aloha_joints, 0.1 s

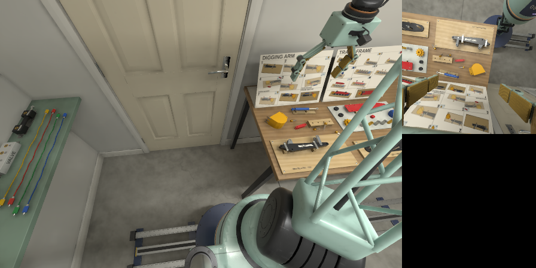R joints 33 25 114 0 41 -33, 581 -354 309, 0 0 -100, 0 100 0, 176. Torso joints 223. Base. Head -6 58. Camera 48 202 788, 53 -6 -85, -11 -99 0
[0.570, 0.431, 1.996, -0.003, 0.714, -0.568, 1.00, 0.223, 0.000, 0.000, 0.000, -0.111, 1.013]

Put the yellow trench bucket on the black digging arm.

[0.569, 0.428, 1.994, -0.005, 0.717, -0.566, 1.00, 0.208, 0.000, 0.000, 0.000, -0.111, 1.013]
